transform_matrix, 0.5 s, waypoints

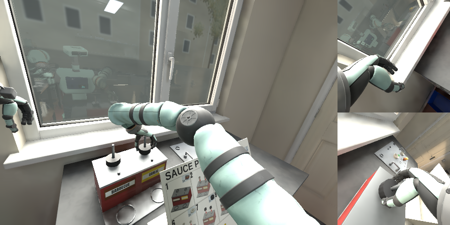R 649 -253 157, 0 0 -100, -10 -100 0, 50, tips 13 8 105, 21 70 105, 6 71 105. L 719 124 296, 0 0 -100, -96 28 0, 34, tips 13 -16 105, 20 -62 105, 5 -63 105. Base. Head -32 10. Camera 191 -50 517, 78 -53 -34, -52 -85 11
right matrix: 0.995 -0.098 0.000 0.649 -0.098 -0.995 -0.003 -0.253 0.001 0.003 -1.000 0.157; gripper: 0.050; thumb: 0.013 0.008 0.105; index: 0.021 0.070 0.105; middle: 0.006 0.071 0.105
left matrix: -0.282 -0.959 0.002 0.719 -0.959 0.282 0.000 0.124 0.000 -0.002 -1.000 0.296; gripper: 0.034; thumb: 0.013 -0.016 0.105; index: 0.020 -0.062 0.105; middle: 0.005 -0.063 0.105
base: 0.000 0.000 0.000
head: -0.563 0.174

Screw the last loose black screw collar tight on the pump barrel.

right matrix: 0.746 0.666 0.003 0.648 0.666 -0.746 0.001 -0.253 0.003 0.001 -1.000 0.156; gripper: 0.061; thumb: 0.012 0.003 0.105; index: 0.020 0.076 0.105; middle: 0.006 0.077 0.105
left matrix: -0.295 -0.956 0.003 0.719 -0.956 0.295 0.006 0.125 -0.006 -0.001 -1.000 0.296; index: 0.020 -0.062 0.106; middle: 0.005 -0.062 0.105
head: -0.562 0.175
